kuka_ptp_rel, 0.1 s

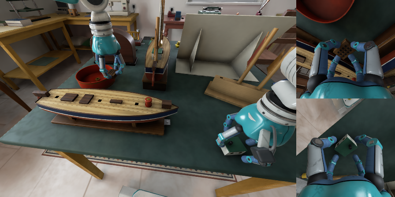R joints 54 47 -81 118 58 -78 68, 328 -182 36, 1 0 -100, 96 27 1, 61, tips 0 -37 123, 37 0 123, 0 37 123, -37 0 123. L joints 67 48 -76 90 -101 77 54, 485 222 105, 0 0 -100, 100 -4 0, 38, tips 0 25 122, 24 0 122, 0 -26 122, -18 0 119. Torso joints 482. Base. Head 12 44. Camera 157 17 319, 70 15 -70, 21 -98 0

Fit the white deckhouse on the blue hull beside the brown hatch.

R: PTP_REL {A1 -0.07, A2 -0.08, A3 -0.07, A4 -0.23, A5 -0.08, A6 0.13, A7 -0.10}
R: GRIP(60.3)
L: GRIP(23.4)
